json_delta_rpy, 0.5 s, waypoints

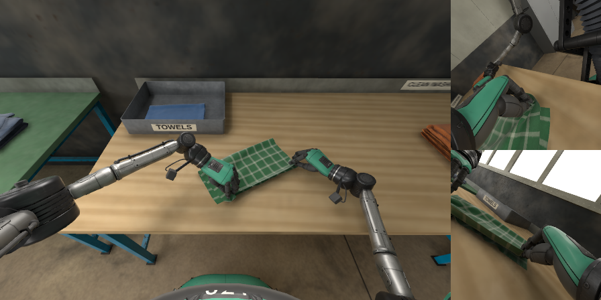R 525 -266 25, 47 46 -75, 60 45 66, 0, tips 13 48 124, 23 51 126, 2 49 126, -13 47 121, -28 49 110. L 391 -7 31, -13 -26 -95, 45 84 -30, 0, tips 13 -48 122, 22 -52 126, 4 -52 125, -13 -52 122, -29 -55 110. Base. Head 0 45. Camera 107 0 568, 67 0 -74, 0 -100 0

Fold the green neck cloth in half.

{"right": {"position": {"x": 0.2, "y": -0.1, "z": -1.7}, "rotation": {"roll": 0.1, "pitch": 0.0, "yaw": 0.0}, "thumb": {"thumb_x": 7.8, "thumb_y": 37.0, "thumb_z": -21.0}, "index": {"index_x": -5.0, "index_y": -23.9, "index_z": -12.2}, "middle": {"middle_x": 2.8, "middle_y": -11.2, "middle_z": -7.0}, "ring": {"ring_x": 0.1, "ring_y": -0.3, "ring_z": -0.3}, "little": {"little_x": 0.1, "little_y": 0.8, "little_z": 0.0}}, "left": {"position": {"x": -5.5, "y": 7.4, "z": -1.5}, "grip": 0.22, "thumb": {"thumb_x": 2.1, "thumb_y": 19.2, "thumb_z": 1.5}, "index": {"index_x": -0.9, "index_y": -12.4, "index_z": -1.2}, "middle": {"middle_x": -0.4, "middle_y": -11.6, "middle_z": 0.5}, "ring": {"ring_x": -0.2, "ring_y": -12.1, "ring_z": 0.0}, "little": {"little_x": 1.1, "little_y": -12.3, "little_z": -0.8}}, "base": {"forward": 0.2, "left": -0.1, "turn_left": 0.0}}
